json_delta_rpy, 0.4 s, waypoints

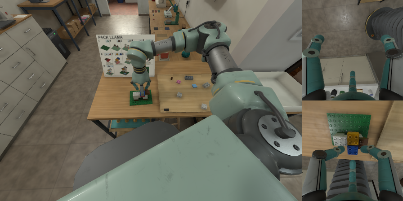R 468 -161 965, 0 0 -100, -76 -65 0, 45, tips 0 -31 146, 27 16 146, -25 15 146. L 291 449 1166, 0 0 -100, 0 -100 0, 142, tips 0 82 147, 71 -41 147, -71 -41 147. Base. Head -27 56. Camera 89 -30 1440, 50 -25 -83, -45 -89 0

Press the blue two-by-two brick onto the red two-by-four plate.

{"right": {"position": {"x": 0.9, "y": -0.2, "z": -0.8}, "rotation": {"roll": 0.0, "pitch": -0.1, "yaw": 0.0}, "grip": 0.26, "thumb": {"thumb_x": 0.0, "thumb_y": 5.1, "thumb_z": 0.0}, "index": {"index_x": -4.0, "index_y": -2.0, "index_z": 0.0}, "middle": {"middle_x": 3.1, "middle_y": -1.5, "middle_z": 0.2}}, "left": {"position": {"x": -0.2, "y": -0.1, "z": 0.0}, "rotation": {"roll": 0.1, "pitch": 0.0, "yaw": 0.0}}, "base": {"forward": 0.0, "left": -0.1, "turn_left": 0.0}}
